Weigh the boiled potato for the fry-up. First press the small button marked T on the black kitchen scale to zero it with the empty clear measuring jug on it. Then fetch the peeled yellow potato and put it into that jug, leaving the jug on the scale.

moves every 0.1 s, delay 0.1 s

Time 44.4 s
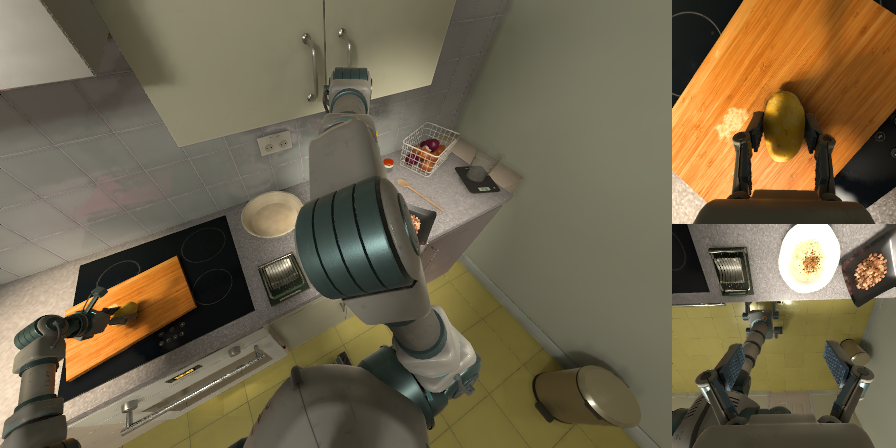C551 R506595360500600501588499547096e505540280 L317701314503588548595513470049e366649226

hold
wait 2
L502491500
L502482500
L501470499
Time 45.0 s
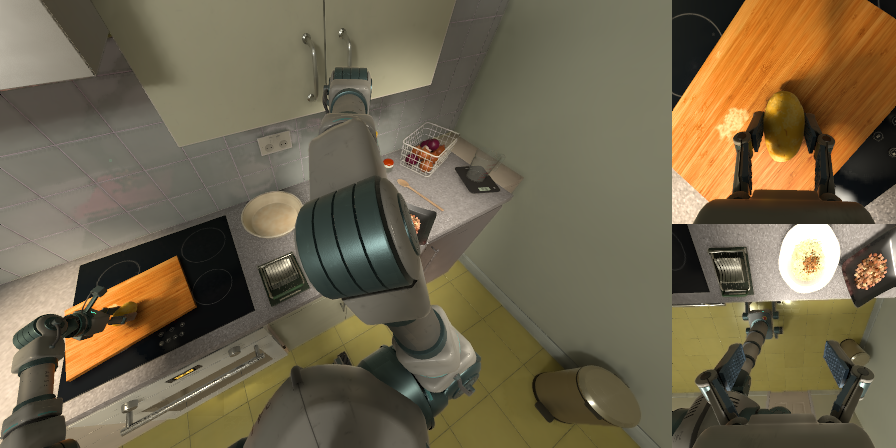C551 R506595360500600501588499547096e506540280 L317698314503588548595513470049e366648225

L502463499500500499500
L502457499500500498500
L502455499500500497500
L502453500500500495500
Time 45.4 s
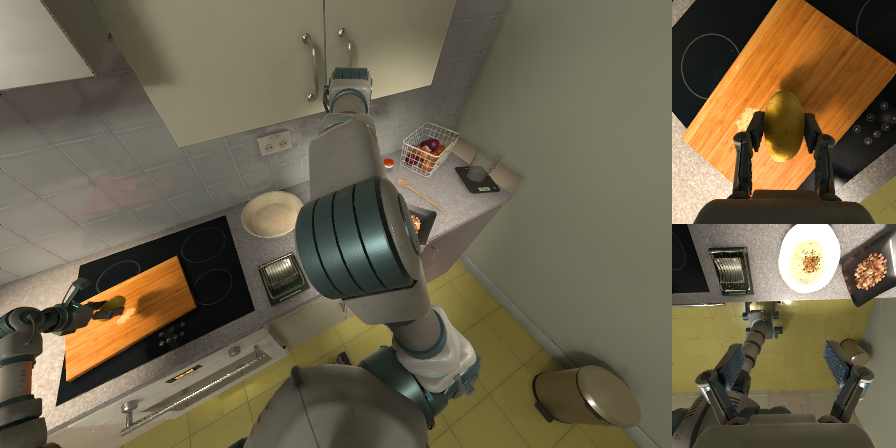C551 R506595360500600501588499547096e506540280 L317681314505588548595510470049e363642225

L502453500500500494500
L502455499500501494500
L502460499500501495500
L502469500500500496500
